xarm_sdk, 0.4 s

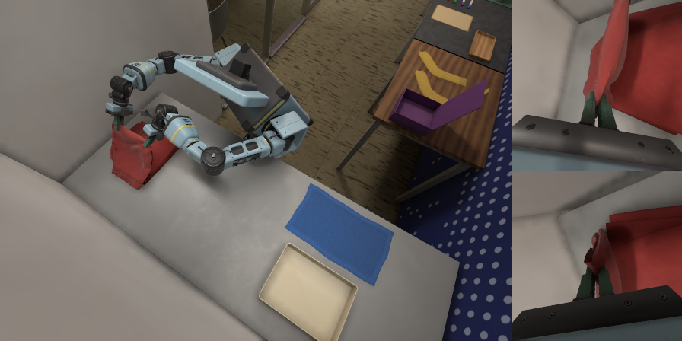R 717 -249 935, 56 35 -75, -67 -33 -66, 8. L 631 -77 943, 71 0 -71, -67 -33 -67, 7. Base. Camera 521 668 1907, -25 -35 -90, -85 52 4
right.set_servo_cartesian([717.0, -249.3, 934.5, -138.6, 2.9, -61.5])
right.set_gripper_position(61)
left.set_servo_cartesian([630.6, -76.8, 943.2, -136.5, -13.4, -76.2])
left.set_gripper_position(52)
base.move(0.0, 0.0, 0.0)

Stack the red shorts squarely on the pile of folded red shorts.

right.set_servo_cartesian([686.2, -264.4, 927.4, -142.4, 2.4, -61.6])
right.set_gripper_position(43)
left.set_servo_cartesian([598.7, -91.7, 936.1, -140.2, -14.2, -75.3])
left.set_gripper_position(36)
base.move(-0.1, 0.0, 0.0)
